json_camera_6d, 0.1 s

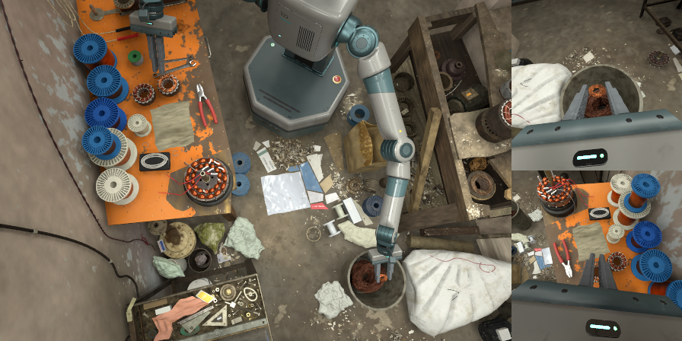R -319 -336 1091, -10 72 69, -98 -19 6, 10. L 563 472 1467, 15 85 50, -98 19 -4, 42. Camera 1897, 0 -22 -97
{"right": {"position": [-0.319, -0.336, 1.091], "rotation": [-0.172, 0.672, -0.720, -0.980, -0.189, 0.058], "gripper": 0.010}, "left": {"position": [0.563, 0.472, 1.467], "rotation": [0.130, 0.489, -0.863, -0.981, 0.192, -0.040], "gripper": 0.042}}

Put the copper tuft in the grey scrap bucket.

{"right": {"position": [-0.319, -0.336, 1.091], "rotation": [-0.173, 0.671, -0.721, -0.980, -0.188, 0.060], "gripper": 0.010}, "left": {"position": [0.563, 0.473, 1.468], "rotation": [0.131, 0.489, -0.862, -0.981, 0.192, -0.040], "gripper": 0.032}}
